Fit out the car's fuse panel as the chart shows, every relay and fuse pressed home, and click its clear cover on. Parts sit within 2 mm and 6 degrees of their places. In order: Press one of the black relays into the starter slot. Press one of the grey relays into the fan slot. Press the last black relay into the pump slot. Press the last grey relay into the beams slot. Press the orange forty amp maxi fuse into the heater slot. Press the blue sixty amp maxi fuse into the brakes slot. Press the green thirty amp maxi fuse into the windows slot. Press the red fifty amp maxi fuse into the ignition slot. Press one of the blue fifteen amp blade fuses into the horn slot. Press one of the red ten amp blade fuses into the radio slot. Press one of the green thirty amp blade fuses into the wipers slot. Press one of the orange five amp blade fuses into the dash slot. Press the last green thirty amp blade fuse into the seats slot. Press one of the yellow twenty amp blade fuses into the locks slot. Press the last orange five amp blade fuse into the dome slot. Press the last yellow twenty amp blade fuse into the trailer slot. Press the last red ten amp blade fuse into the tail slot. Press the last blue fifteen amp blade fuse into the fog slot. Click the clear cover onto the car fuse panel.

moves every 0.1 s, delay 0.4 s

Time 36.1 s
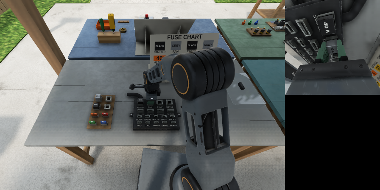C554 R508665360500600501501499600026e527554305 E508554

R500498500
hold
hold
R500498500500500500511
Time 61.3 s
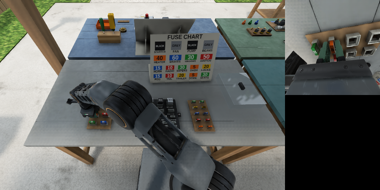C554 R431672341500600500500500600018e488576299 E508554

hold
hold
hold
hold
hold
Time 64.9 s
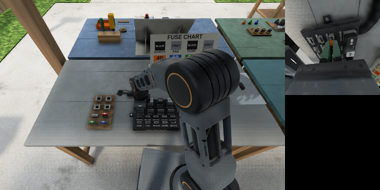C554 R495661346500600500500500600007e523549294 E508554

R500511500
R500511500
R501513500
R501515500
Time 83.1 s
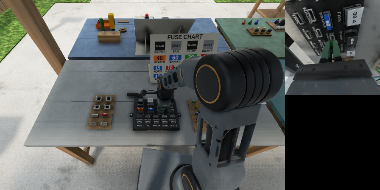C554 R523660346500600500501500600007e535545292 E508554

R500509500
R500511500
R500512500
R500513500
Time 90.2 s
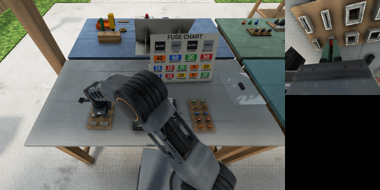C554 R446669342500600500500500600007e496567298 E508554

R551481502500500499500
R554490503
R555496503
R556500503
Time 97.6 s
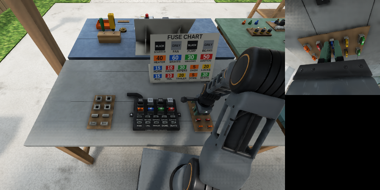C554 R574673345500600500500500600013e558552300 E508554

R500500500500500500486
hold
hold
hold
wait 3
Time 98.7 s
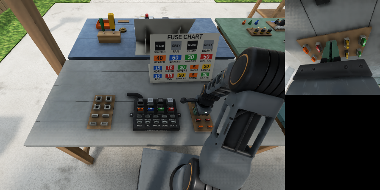C554 R574674345500600500500500600004e558552301 E508554

R489476499
R477475498
R466479497
R457486496
R452494495
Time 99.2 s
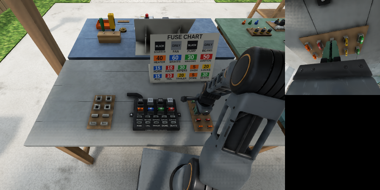C554 R573669344500600500500500600004e557550298 E508554

R450498495
R449500496
R449501495
R449500496500500501500
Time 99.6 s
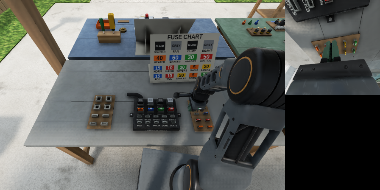C554 R560661343501600500500500600004e549545291 E508554

R449500496
R449500495
R449501495
R449501496
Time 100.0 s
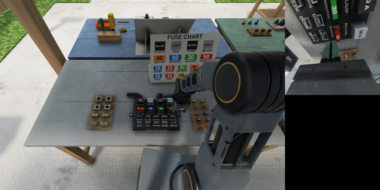C554 R539660341501600500500500600004e541544289 E508554

R449503496
R451506496
R459508496
R469508497500500501500
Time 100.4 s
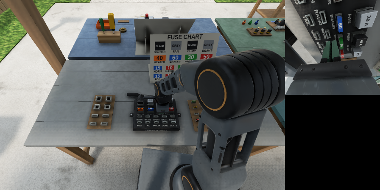C554 R518660339501600500500500600004e533544288 E508554

R481506499
R491503500
hold
hold
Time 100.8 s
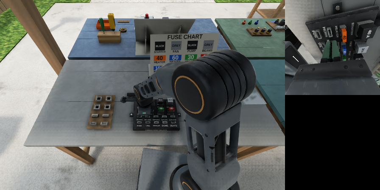C554 R498662337501600500500500600004e525547290 E508554

hold
hold
hold
R501501500
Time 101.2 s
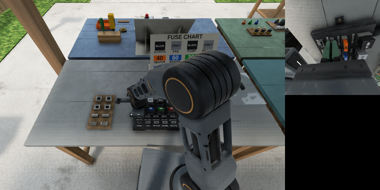C554 R493664337500600500500500600004e522548291 E508554

R502502500
R501503500
R500503500
R500505500
R501508500
R501511500
R500514500
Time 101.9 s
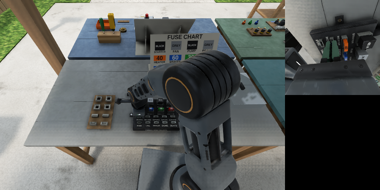C554 R493664337500600500500500600004e522548292 E508554

R500517500
R500519500
hold
R500513500
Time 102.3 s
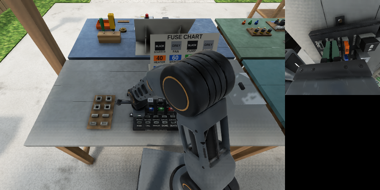C554 R493667337500600500500500600004e521549293 E508554

R500506500499500500500
R500499500
R500497500
hold
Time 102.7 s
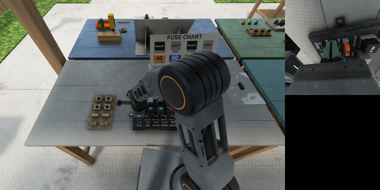C554 R493668338500600501500499600004e519550295 E508554

hold
R500497500500500500510
hold
hold
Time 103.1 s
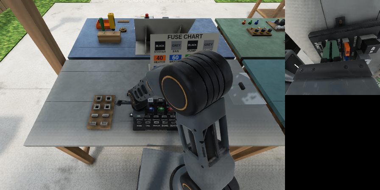C554 R493668337500600500500500600004e520550294 E508554

hold
hold
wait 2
R501497500
R502492500
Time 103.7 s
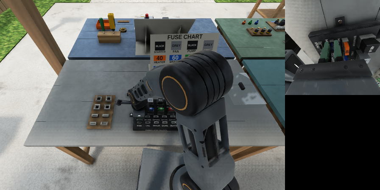C554 R493667337500600500500500600014e520550294 E508554

R506488500
R514487500
R528491499
R541496499
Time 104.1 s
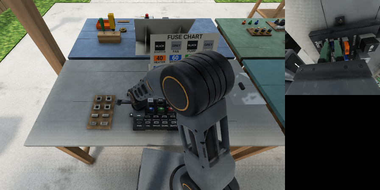C554 R493666337500600500500500600014e521549293 E508554

R550498499
R555499498
R557500498
R558501498
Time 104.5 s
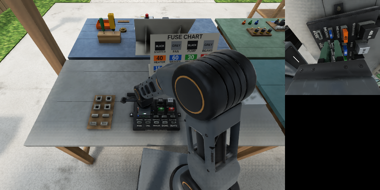C554 R502662337500600500500500600014e525546290 E508554

R558500499
R558501498
R558503498
R558505499
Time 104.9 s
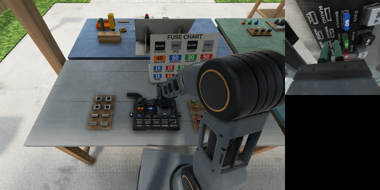C554 R525661336499600500500500600014e535543287 E508554

R557510499
R556515499500500498500
R547516499
R536513499
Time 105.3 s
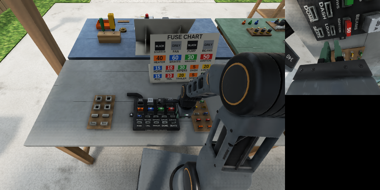C554 R546662335499600500500500600014e544543286 E508554

R522509499
R511505500
hold
hold
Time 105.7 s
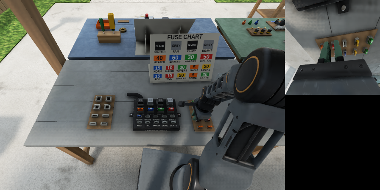C554 R570668335500600500500500600014e554546291 E508554

hold
hold
hold
R500505500
R500509500
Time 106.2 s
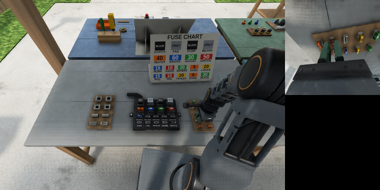C554 R574670335500600500500500600014e557547293 E508554

R500509500
R500507501
R500505500
R500503500
hold
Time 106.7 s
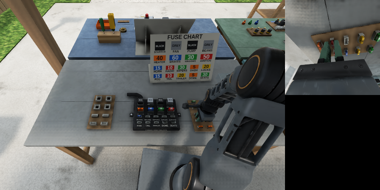C554 R574672334500600500500500600014e558548295 E508554

hold
R500500500500500500486
hold
hold
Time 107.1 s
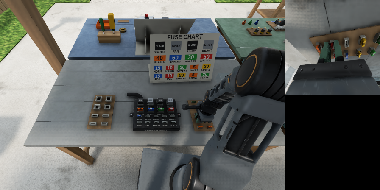C554 R574674335500600500500500600014e558549297 E508554

hold
hold
hold
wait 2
R500495500
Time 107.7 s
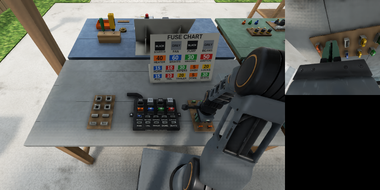C554 R574674335500600500500500600004e558549297 E508554

R500488500
R496481500
R489478500
R477478501
R466481501
R457489502500500501500
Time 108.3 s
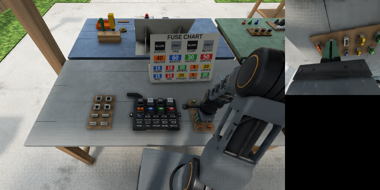C554 R574672335500600500500500600004e558548295 E508554

R453496502
R451500502
R449500502
R449500502
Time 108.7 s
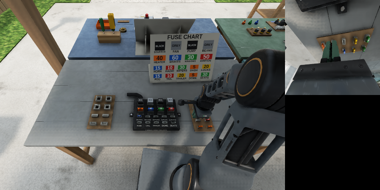C554 R565663335501600500500500600004e551544287 E508554

R450500502
R450501502
R449501502
R450502502
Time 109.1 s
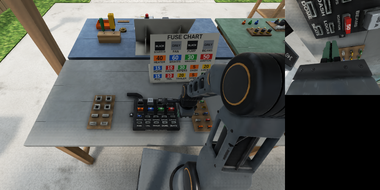C554 R545662336501600500500500600004e543543286 E508554

R451503501
R459504501
R469505501
R482504501
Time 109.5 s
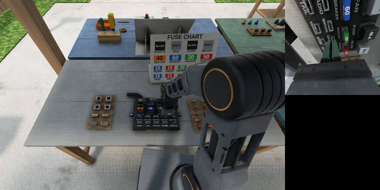C554 R524662336501600500500500600004e536543287 E508554

R492502501
R498501501
hold
hold
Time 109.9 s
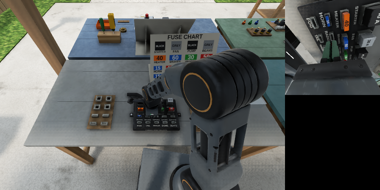C554 R507663337501600500500500600004e528546290 E508554

hold
hold
R499503500
R499506500
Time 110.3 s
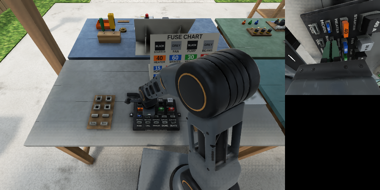C554 R505664337500600500500500600004e527546291 E508554

R499507500
R500508500
R500511500
R500514500
R500517500
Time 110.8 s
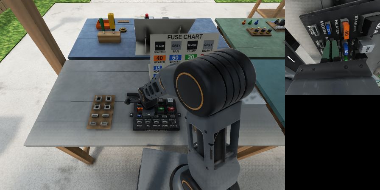C554 R504665337500600500500500600004e526547291 E508554

R501519500
R500516500
R500513500
R500506500
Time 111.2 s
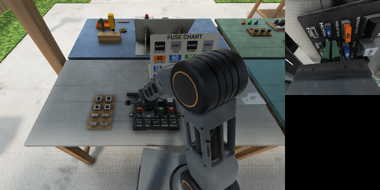C554 R504668337500600500500500600004e525548294 E508554

R500499500
R500498501
hold
hold
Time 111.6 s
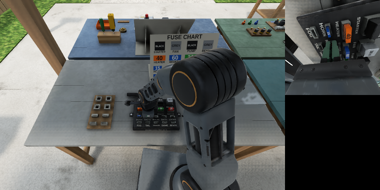C554 R504668338500600500500500600004e525548295 E508554

R500498501500500500510
hold
hold
hold
R500497499
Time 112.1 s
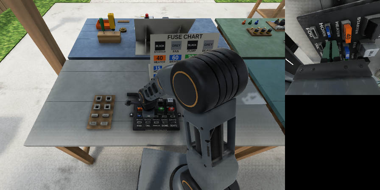C554 R504668337500600500500500600004e525548294 E508554

R500493499
R504489501
R510486504
R520486508
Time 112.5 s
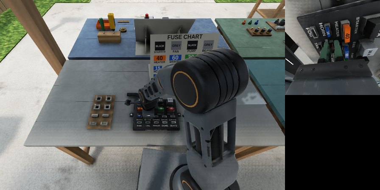C554 R504668337500600500500500600014e525548294 E508554

R531490512
R541495516
R547498518
R549500519
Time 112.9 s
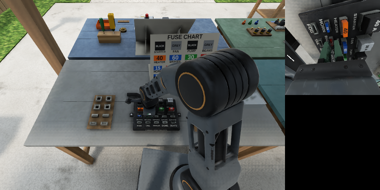C554 R506663338500600500500500600014e528546291 E508554

R549501519
R549501519
R550500520
R550502520
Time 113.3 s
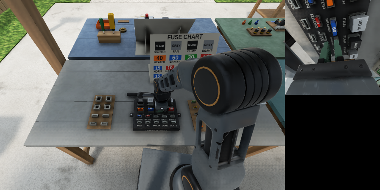C554 R522660344500600500500500600014e535545291 E508554

R550506520
R549512519
R548517519
R544518518
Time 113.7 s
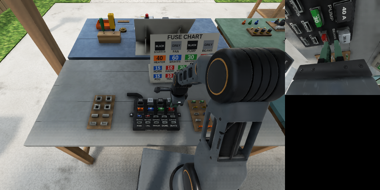C554 R542660352499600500500500600014e543547296 E508554

R536516514
R524512509
R512507505
R505503503
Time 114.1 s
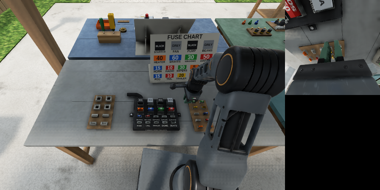C554 R560664359499600500500500600014e552553304 E508554

hold
hold
hold
hold
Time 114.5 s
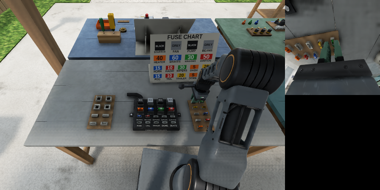C554 R573670364499600500500500600014e558558309 E508554

hold
R500504500
R499508499
R500510500
R500508500
R500505500
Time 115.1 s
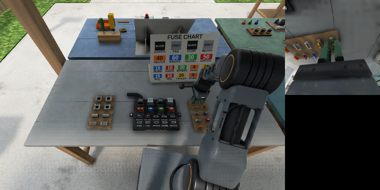C554 R574670365500600500500500600014e558558309 E508554

hold
hold
R500500500500500500486
hold
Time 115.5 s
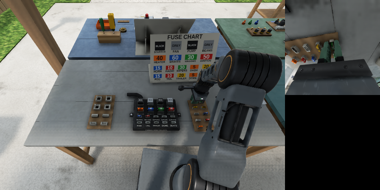C554 R574674365500600500500500600014e558560311 E508554

hold
hold
hold
hold
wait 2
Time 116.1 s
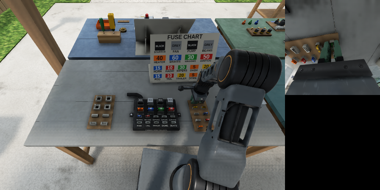C554 R574674365500600500500500600008e558560311 E508554

R500495500
R499488499
R496480498
R490475495
R479471491
R469472485500500500500
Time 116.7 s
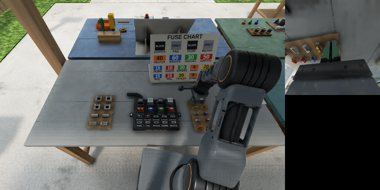C554 R574674365500600500500500600004e558560311 E508554

R461479482
R457487480
R455494479
R455498479
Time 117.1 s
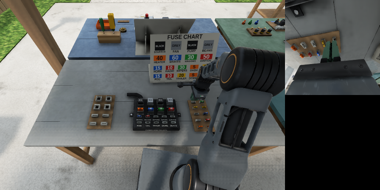C554 R569663362500600500500500600004e554553304 E508554

R455500479
R454501478
R454502479
R455503480
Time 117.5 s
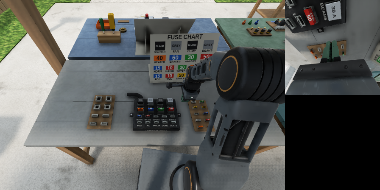C554 R552657354500600500500500600004e546547295 E508554

R458508480
R463513482
R473515487
R482513493
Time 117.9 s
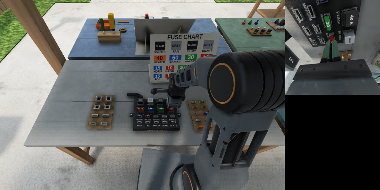C554 R533657345501600500500500600004e539544289 E508554

R492508497
R497504499
R500502500
hold
